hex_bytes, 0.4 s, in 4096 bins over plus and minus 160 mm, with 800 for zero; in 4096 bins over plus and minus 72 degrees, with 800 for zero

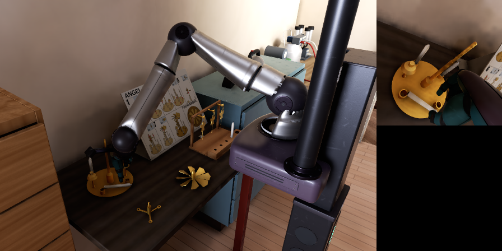R -233 672 845, 0 100 0, -37 0 93, 20, tips 15 23 125, 15 71 126, 7 44 74, -10 40 66, -22 39 60. Base. Camera 740, 1 49 87, 100 -2 0

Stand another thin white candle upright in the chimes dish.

8237F991A8017FD7E3CCB800800800800800800800800800800800800800800800800800800
